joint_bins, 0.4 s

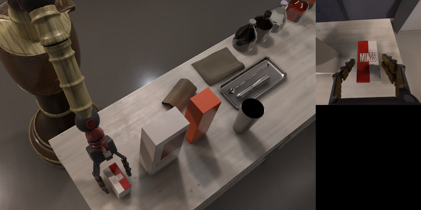R joints 7 29 34 80 88 4 87, 808 -70 39, 60 0 -80, -1 -100 0, 91. Torso joints 446. Camera 1143 -249 1255, -36 36 -86, 60 80 8

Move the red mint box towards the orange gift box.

128 127 129 128 128 128 128 176 128
